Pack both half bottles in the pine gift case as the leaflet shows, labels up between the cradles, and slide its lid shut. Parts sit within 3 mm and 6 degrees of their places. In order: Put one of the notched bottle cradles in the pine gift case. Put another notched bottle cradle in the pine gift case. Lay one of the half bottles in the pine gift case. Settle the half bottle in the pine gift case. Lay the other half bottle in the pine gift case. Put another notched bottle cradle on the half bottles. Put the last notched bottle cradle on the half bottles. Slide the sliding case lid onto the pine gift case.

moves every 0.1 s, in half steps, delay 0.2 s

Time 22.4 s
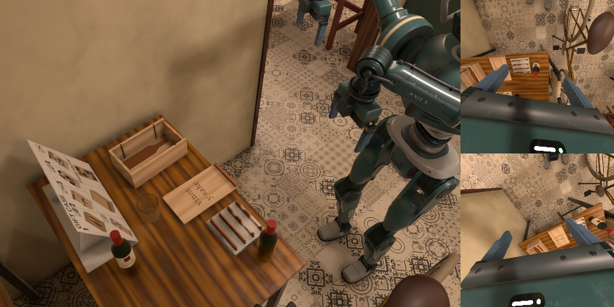C552 R571682523501600501538500407110e617641580 L580677416500600501538501408110e645639380

L500420500e496472546
L500436500e499476542
L500452500e497484536
L500474500
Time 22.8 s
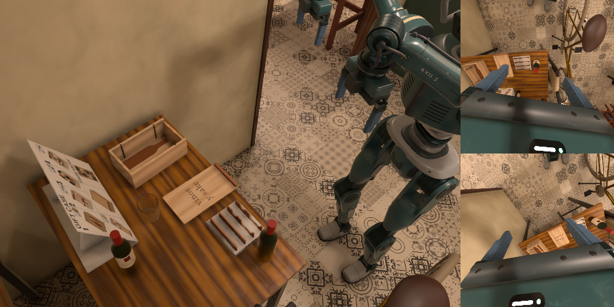C552 R571682523501600501538500407110e617641580 L580659416500600501538501407110e644634389

hold
hold
hold
B502499502
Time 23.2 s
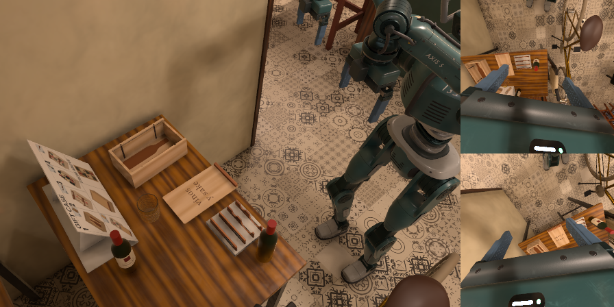C552 R571682523501600501538500407110e617641580 L580652416500600501538501407110e644632394

B509495506
B520490512
B530485519
B539481526
B547478531
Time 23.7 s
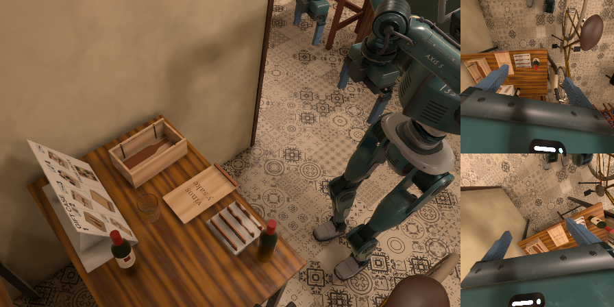C552 R567681522500600501539501408110e611641580 L578652414500600501540501408110e641632393

B553475534
B557473537
B559472538
B560472538
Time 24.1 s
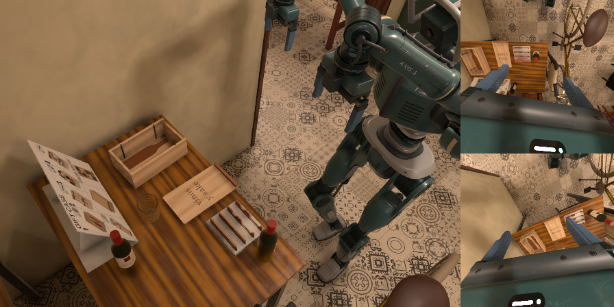C552 R541681512500600501547500412110e581641574 L562652406500600501548501412110e627632391

B558473538
B554475536
B549477532
B542480527
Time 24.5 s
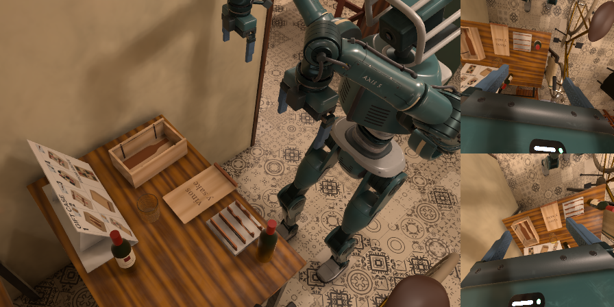C552 R509682496501600501557500418110e542641562 L542652393500600501558501418110e609632386

B534484522
B525488517
B515492510
hold
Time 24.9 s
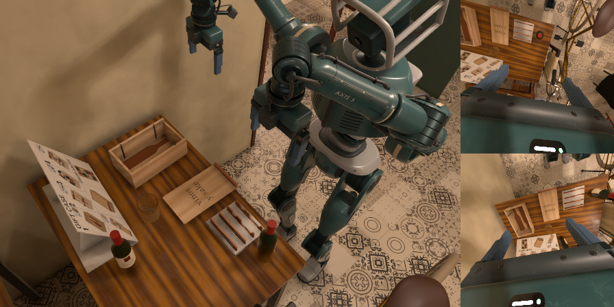C552 R487682482501600501564500423110e514641550 L528653382500600501564501423110e596632380

hold
hold
hold
hold
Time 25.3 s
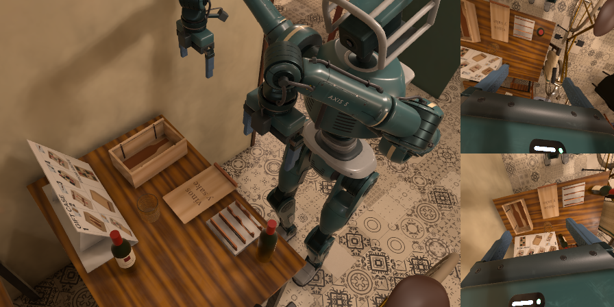C552 R483682479501600501565500424110e509641548 L526652380500600501566501425110e594632379

hold
hold
hold
hold
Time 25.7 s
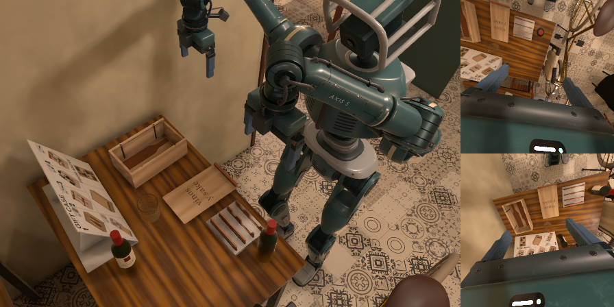C552 R483682479501600501565500424110e509641548 L526652380500600501566501425110e594632379

hold
hold
R499502503500504500500
R498504508497512499500
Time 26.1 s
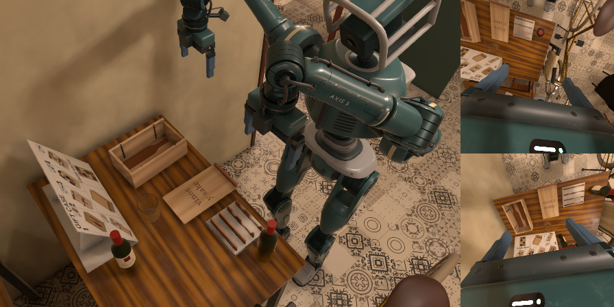C552 R483682479500600501565500424110e509641548 L527652380500600501566501425110e594632379

R494508515496518497500
R492512518495524496500
R491516521494532494500
R492520523493538492500
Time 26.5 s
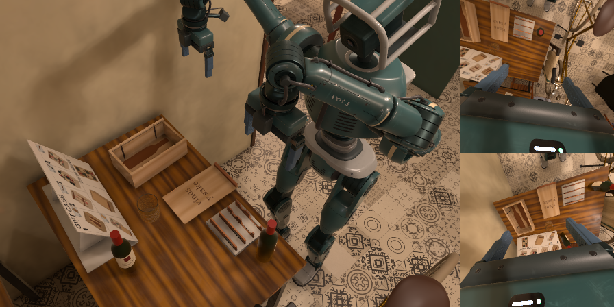C552 R483682480501600499559499420110e509643550 L527652380500600501566501425110e594632379

R493524525494542490500
R493530525493548488500e503536530
R497534523492552486500
R499540519493554483500
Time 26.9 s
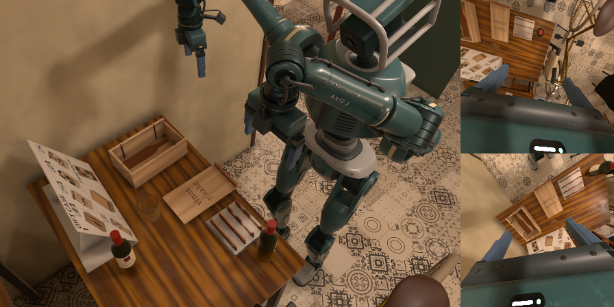C552 R481687485506600494535492407110e509649555 L527652380500600501566501425110e594632379

R501546513494556478500
R504550507495556475500
R509554500496556472500
R514556488499556470500e488568511
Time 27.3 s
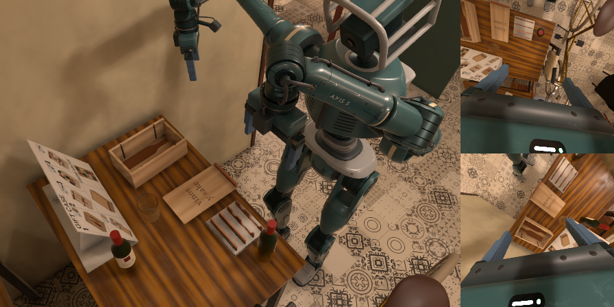C552 R481695490514598484493485401110e508660562 L527652380500600501566501425110e594632379

R519558476503556469500e482570501
R523564467505554465500e475578493
R525568454508550466500e471586482
R528572443512544468500e466582469
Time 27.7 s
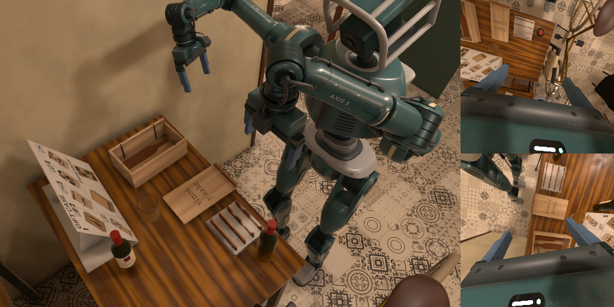C552 R484708487526593475450491414110e505676564 L527652380500600501566501425110e594632379

R530576435515536473500e465572458
R527578430517526481500e462566445
R527580430519518489500e463560438
R526582432517512497500e468546440
